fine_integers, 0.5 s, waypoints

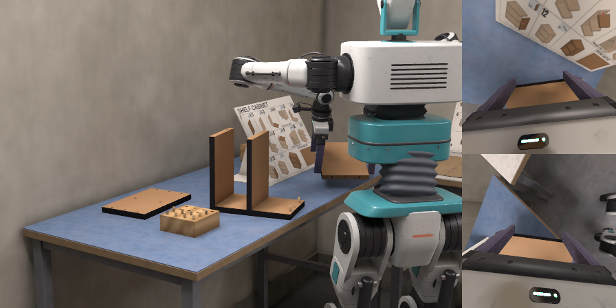R 423 -73 82, 34 -8 -94, -91 21 -35, 128. L 460 107 86, 35 -4 -94, 91 -20 35, 128. Base. Camera -1790 892 605, 96 -20 -21, -21 -98 0
42253,-7307,8177,-18067,22578,-4074,12767,46040,10685,8567,22270,17941,3634,12799,0,0,0

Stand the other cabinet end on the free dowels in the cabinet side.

41721,-5966,10177,-19524,19226,-4492,12764,41823,9129,10167,19497,19207,4533,12788,2,0,-2
